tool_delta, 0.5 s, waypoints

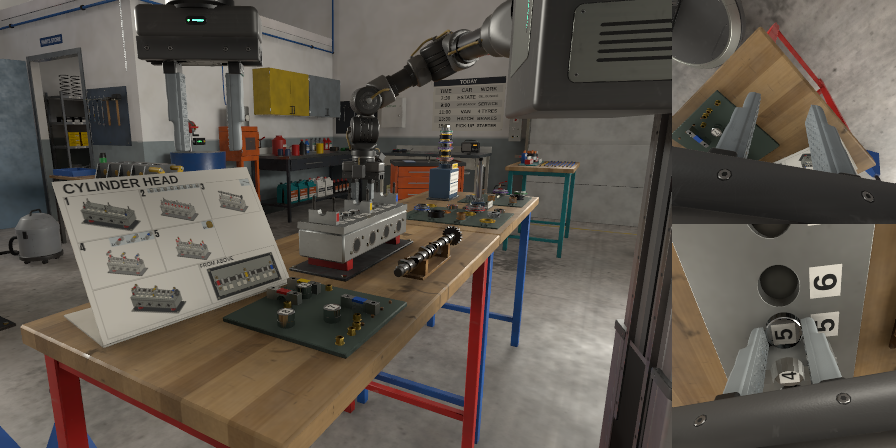R 75 208 1235, -2 100 -4, 91 0 -42, 31. L -130 8 453, 0 100 0, -100 0 -8, 42. Base. Camera 343, 0 21 98, 100 0 0

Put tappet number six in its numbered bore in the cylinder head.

R499498487500500500511 L500500500 B500500500
